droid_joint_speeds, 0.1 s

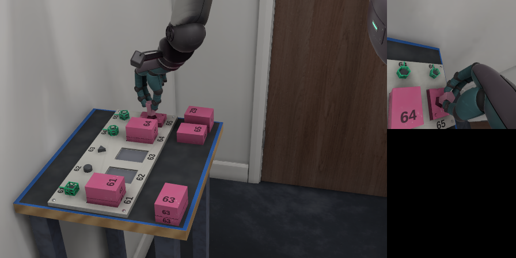R joints 11 74 0 90 37 -25 -15, 591 -140 49, 3 -2 -100, 81 -58 3, 13, tips 15 32 124, 24 60 126, 6 60 125, -10 42 56, -22 42 51. Torso joints 887. Base. Camera 260 761 572, 21 -82 -53, -97 -24 -1

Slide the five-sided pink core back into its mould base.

[-0.09, 0.07, -0.04, -0.02, 0.07, -0.10, -0.01, 1.00, 0.000, 0.000, 0.000, 0.000, 0.000, 0.000, 0.000, 0.000, 0.000, 0.000, 0.000, 0.000, 0.000, 0.000, 0.000, 0.000, 0.000, 0.000, 0.00]
